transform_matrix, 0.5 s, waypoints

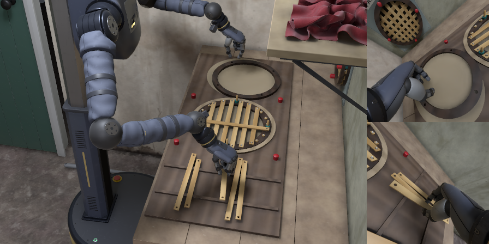R 486 -315 78, 0 -14 -99, 100 -1 0, 4, tips 15 33 124, 16 61 125, 7 44 65, -10 41 58, -21 39 53. L 468 362 124, 0 0 -100, -100 6 0, 12, tips 15 -28 124, 15 -66 126, 6 -44 74, -10 -40 66, -21 -39 60. Base. Camera 541 -1525 1285, -12 76 -63, 99 15 -1
right matrix: 0.012 1.000 0.000 0.486 0.990 -0.012 -0.142 -0.315 -0.142 0.002 -0.990 0.078; gripper: 0.004; thumb: 0.015 0.033 0.124; index: 0.016 0.061 0.125; middle: 0.007 0.044 0.065; ring: -0.010 0.041 0.058; little: -0.021 0.039 0.053
left matrix: -0.056 -0.998 0.000 0.468 -0.998 0.056 0.003 0.362 -0.003 0.001 -1.000 0.124; gripper: 0.012; thumb: 0.015 -0.028 0.124; index: 0.015 -0.066 0.126; middle: 0.006 -0.044 0.074; ring: -0.010 -0.040 0.066; little: -0.021 -0.039 0.060
base: 0.000 0.000 0.000

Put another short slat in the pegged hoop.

right matrix: -0.303 0.952 0.046 0.485 0.942 0.306 -0.137 -0.262 -0.144 0.002 -0.990 0.085; gripper: 0.000; thumb: 0.017 0.044 0.121; index: 0.018 0.050 0.122; middle: 0.007 0.045 0.063; ring: -0.010 0.042 0.057; little: -0.021 0.041 0.051
left matrix: -0.056 -0.998 -0.001 0.468 -0.998 0.056 0.003 0.362 -0.003 0.001 -1.000 0.125; ring: -0.010 -0.041 0.066; little: -0.021 -0.039 0.059
